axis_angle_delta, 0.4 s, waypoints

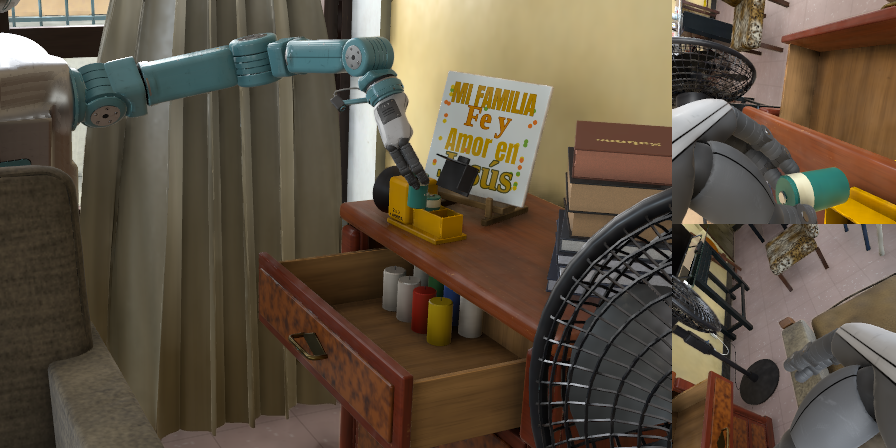R 420 -32 464, 21 91 -35, 83 -36 -42, 96, tips 15 -12 123, 21 106 124, 4 106 125. L 576 650 293, 13 48 -87, -88 45 12, 26, tips 16 -26 124, 21 -66 125, 4 -66 126. Camera 1929 -276 721, -83 47 -30, 49 87 2

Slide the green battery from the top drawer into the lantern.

right position: 0.0 0.0 0.0
left position: 0.6 3.7 -0.4; rotation: 0.02 0.00 -1.00 11.6; gripper: 1.1; thumb: 0.0 -1.6 -0.4; index: -0.1 1.1 -0.3; middle: 0.0 0.7 -0.2
